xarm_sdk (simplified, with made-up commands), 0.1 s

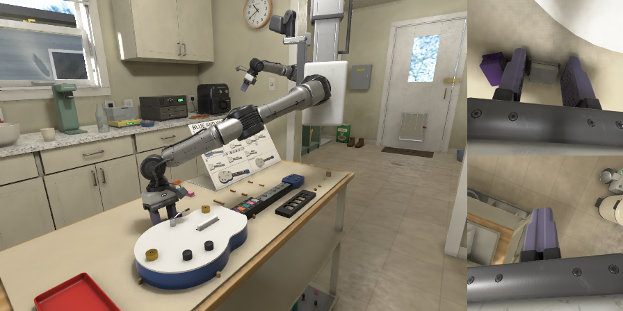R 479 -361 398, 52 2 -85, 10 -99 4, 0. L 486 721 29, -15 8 -99, 46 89 0, 43. Base. Camera 76 1354 436, 26 -93 -27, -96 -26 -3
right.set_servo_cartesian([479.3, -361.0, 398.3, 177.2, -31.3, 7.2])
right.set_gripper_position(0)
left.set_servo_cartesian([486.2, 721.3, 28.9, 179.8, -9.9, 152.4])
left.set_gripper_position(391)
base.move(0.0, 0.0, 0.0)

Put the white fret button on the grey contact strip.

left.set_servo_cartesian([486.3, 721.2, 29.0, 179.8, -9.9, 152.4])
left.set_gripper_position(30)
base.move(-0.1, 0.0, 0.0)
